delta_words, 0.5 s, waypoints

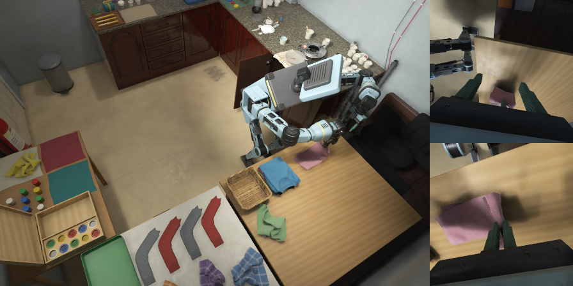R 777 1512 1022, 0 100 0, 89 0 45, 9. L 931 1453 1153, -30 94 -15, 44 0 -90, 79. Base. Camera 2361, 2 83 56, 100 -3 0

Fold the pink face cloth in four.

R right 5 down 5 away 3 close 5 L right 0
